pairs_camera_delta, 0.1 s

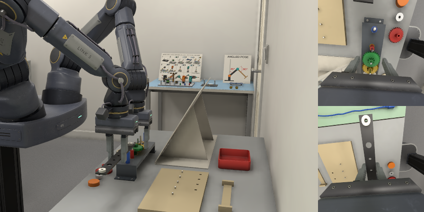R -117 144 1038, -1 98 21, -97 -6 23, 27. L -83 132 1280, -1 98 21, -97 -5 22, 68. Base. Camera 1257, 1 -98 -21

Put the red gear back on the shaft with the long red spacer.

R: position x=+0 y=+0 z=+0 rotation rx=-0.1 ry=+0.0 rz=+0.0 grip=-27 | L: position x=-7 y=-20 z=-8 rotation rx=-0.1 ry=+0.0 rz=+0.0 | base forward=+0 left=+0 turn_left=+0.0
